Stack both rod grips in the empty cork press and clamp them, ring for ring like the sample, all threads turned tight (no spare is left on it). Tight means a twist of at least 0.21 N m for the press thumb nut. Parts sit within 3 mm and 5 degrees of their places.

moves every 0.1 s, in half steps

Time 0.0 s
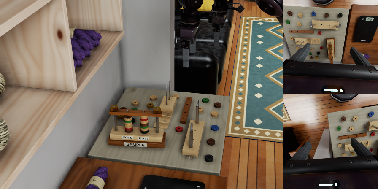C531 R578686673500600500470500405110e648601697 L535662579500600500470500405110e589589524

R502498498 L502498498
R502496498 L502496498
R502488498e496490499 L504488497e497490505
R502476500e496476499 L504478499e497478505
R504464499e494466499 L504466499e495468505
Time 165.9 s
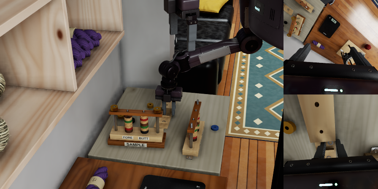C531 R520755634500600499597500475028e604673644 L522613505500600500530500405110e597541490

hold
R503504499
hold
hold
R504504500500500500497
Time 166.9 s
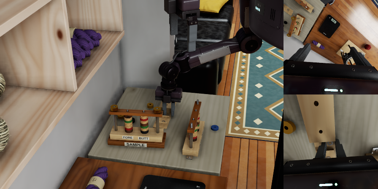C531 R520755634500600500597500475023e604673644 L522613505500600500530500405110e597541490

hold
R503504499500500500497
hold
R502504501500500500497
hold
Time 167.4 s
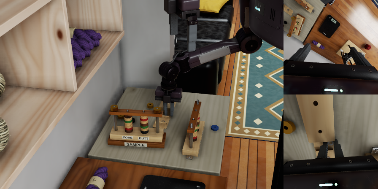C531 R520755634500600500597500475016e604673644 L522613505500600500530500405110e597541490

R502504501500500500497
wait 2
R502500501
R503494499500500500497
R507474494
R516446487
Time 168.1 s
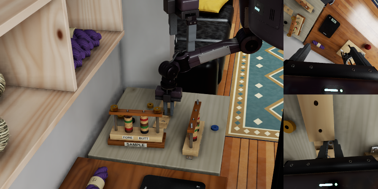C531 R520753633500600500597500475015e605673643 L521613505500600500530500405110e597541490

R526424481
R533410475
R538408466
R546414459
R553424453
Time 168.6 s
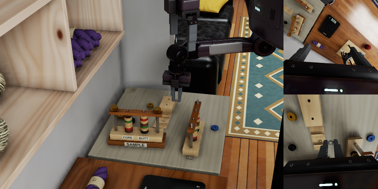C531 R529731626500600500597500475015e617671631 L522613505500600500530500405110e597541490

R560432447e558478497
R566442443e558476523
R568448444e548478529
R555458452
R538472466
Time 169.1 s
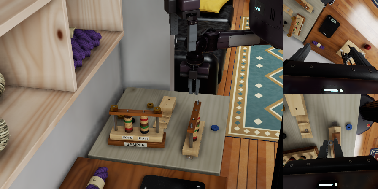C531 R544716612500600500597500475015e631665636 L522613505500600500530500405110e597541490

R524484480
hold
hold
hold
hold
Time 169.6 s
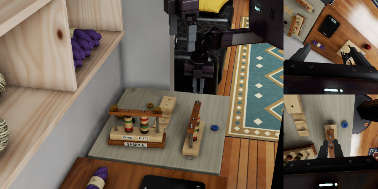C531 R548713609500600500597500475015e632664638 L522613505500600500530500405110e597541490

R502514501
R502528501
R499532502
R499530502
R502522501
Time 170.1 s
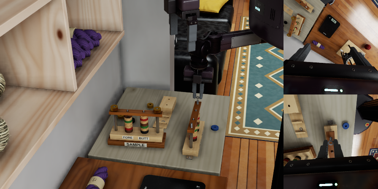C531 R548720609500600500597500475015e631664641 L522613505500600500530500405110e597541490

R502514501
R502510501
R502510501
hold
hold
